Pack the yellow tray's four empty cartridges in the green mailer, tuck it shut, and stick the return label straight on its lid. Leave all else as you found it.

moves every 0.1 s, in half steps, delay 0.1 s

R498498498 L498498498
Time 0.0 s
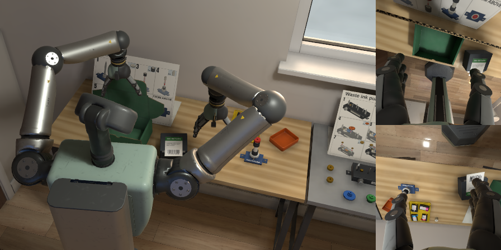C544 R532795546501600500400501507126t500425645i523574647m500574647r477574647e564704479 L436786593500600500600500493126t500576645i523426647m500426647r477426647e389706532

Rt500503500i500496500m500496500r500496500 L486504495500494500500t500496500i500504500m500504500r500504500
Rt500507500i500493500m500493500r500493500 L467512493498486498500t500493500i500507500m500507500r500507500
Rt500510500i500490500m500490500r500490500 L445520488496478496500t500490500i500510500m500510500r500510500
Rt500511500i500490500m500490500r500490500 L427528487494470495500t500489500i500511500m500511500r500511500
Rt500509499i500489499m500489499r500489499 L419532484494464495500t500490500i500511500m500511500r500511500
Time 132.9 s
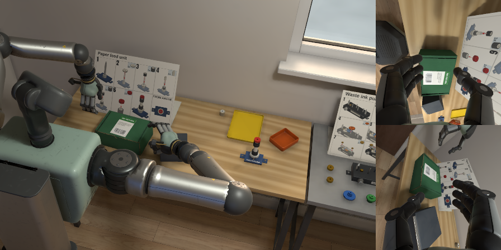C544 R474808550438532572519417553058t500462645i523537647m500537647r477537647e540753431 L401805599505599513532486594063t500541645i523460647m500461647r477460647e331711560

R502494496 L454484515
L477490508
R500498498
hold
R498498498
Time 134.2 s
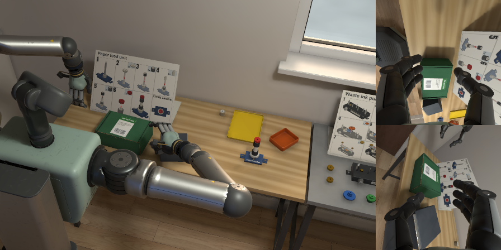C544 R474807550438532572519417553058t500461645i523538647m500538647r477538647e540753430 L393803602504599513532486594064t500541645i523459647m500460647r477459647e327710559

done
